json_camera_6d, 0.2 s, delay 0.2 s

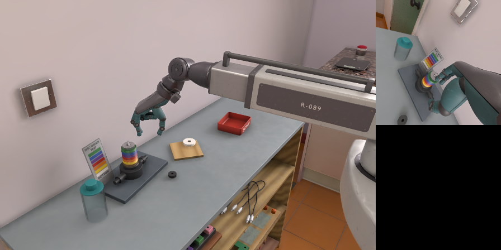R -123 20 987, 2 87 49, -100 -1 6, 48, tips 15 16 122, 23 79 123, 6 79 123, -9 31 78, -19 33 70. Base. Camera 1535, -1 -87 -48
{"arm": {"position": [-0.123, 0.020, 0.987], "rotation": [-0.059, 0.488, -0.871, -0.998, -0.011, 0.061], "gripper": 0.048, "thumb": [0.015, 0.016, 0.122], "index": [0.023, 0.079, 0.123], "middle": [0.006, 0.079, 0.123], "ring": [-0.009, 0.031, 0.078], "little": [-0.019, 0.033, 0.070]}, "base": [0.000, 0.000, 0.000]}

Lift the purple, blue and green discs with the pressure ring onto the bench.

{"arm": {"position": [-0.187, 0.015, 0.982], "rotation": [-0.324, 0.464, -0.824, -0.946, -0.146, 0.290], "gripper": 0.058, "thumb": [0.015, 0.011, 0.122], "index": [0.023, 0.084, 0.123], "middle": [0.006, 0.083, 0.123], "ring": [-0.009, 0.031, 0.078], "little": [-0.018, 0.033, 0.071]}, "base": [0.000, 0.000, 0.000]}
